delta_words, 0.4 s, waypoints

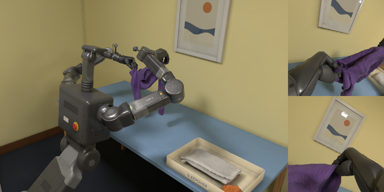R 130 479 1658, 32 78 54, 62 -60 51, 0, tips 13 43 124, 21 51 126, 1 50 126, -12 47 122, -28 49 109. L -44 589 1840, 52 57 -64, -81 10 -58, 4, tips 15 -33 125, 22 -52 126, 3 -53 126, -13 -48 122, -28 -49 109. Base. Camera 1721, 1 40 92, 100 -3 0

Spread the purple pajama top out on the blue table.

R right 0t507531484i497481491m503489494r500501500l500500500 L right 0 open 9t500508499i500481501m500479501r498473502l497476503 B500500500
